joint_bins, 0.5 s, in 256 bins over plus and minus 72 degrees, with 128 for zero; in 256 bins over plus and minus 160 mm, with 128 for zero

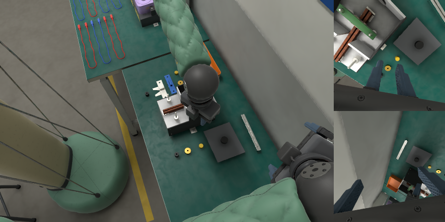R joints 38 29 -18 88 66 -91 66, 898 -269 329, 22 56 -80, -61 -56 -56, 110. L joints 70 18 -97 91 -111 77 -60, 724 -88 146, 1 0 -100, 70 -72 1, 26. Torso joints 917. Base. Camera 666 -416 836, -6 47 -88, 99 -6 -10

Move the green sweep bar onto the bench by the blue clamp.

128 128 128 128 128 128 128 255 123 141 137 139 124 134 201 60 128 128 128 128
